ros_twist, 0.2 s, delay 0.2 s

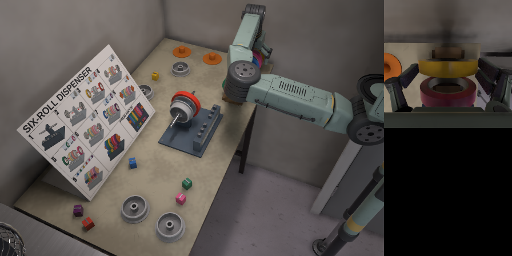R 755 -245 54, 10 -29 -95, -95 -31 0, 117. Base. Camera 180 765 864, 45 -49 -74, -74 -67 -1

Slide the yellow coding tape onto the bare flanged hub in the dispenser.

twist: {linear: {x: -0.001, y: 0.001, z: -0.001}, angular: {x: -0.02, y: -0.01, z: 0.00}}
gripper: {position: 0.071}
cmd_vel: {linear: {x: 0.000, y: 0.000}, angular: {z: 0.00}}
